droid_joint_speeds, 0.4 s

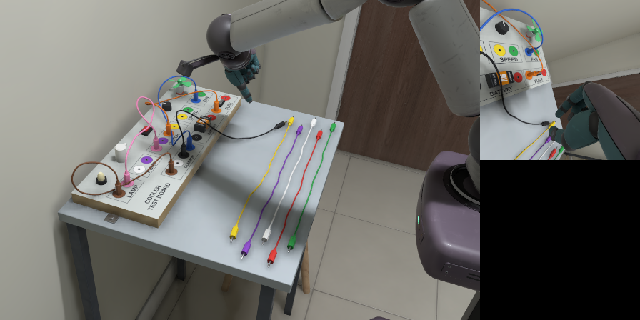R joints -16 43 -29 87 -32 53 64, 559 -172 956, -37 -23 -90, 51 -86 1, 8, tips 15 31 124, 15 63 126, 6 43 75, -10 40 66, -21 40 59. Torso joints 670. Base. Camera 288 787 1534, 22 -76 -61, -94 -32 7

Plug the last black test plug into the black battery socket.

[-0.28, 0.27, -0.43, 0.57, -1.01, -0.74, 0.17, 0.92, 0.000, 0.000, 0.000, 0.000, 0.000, 0.000, 0.000, 0.000, 0.000, 0.000, 0.000, 0.000, 0.000, 0.000, 0.000, -0.002, 0.000, 0.000, 0.000]
